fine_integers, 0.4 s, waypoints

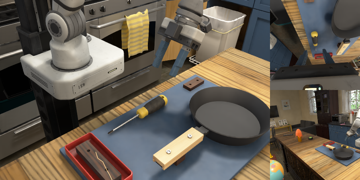R 521 1 139, -4 -53 -85, 100 -9 1, 53. Camera 896 -503 508, -57 59 -58, 72 70 0
52059,128,13873,19981,18190,-5655,5252

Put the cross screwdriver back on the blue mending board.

52152,1248,18920,20993,19103,-4146,5252
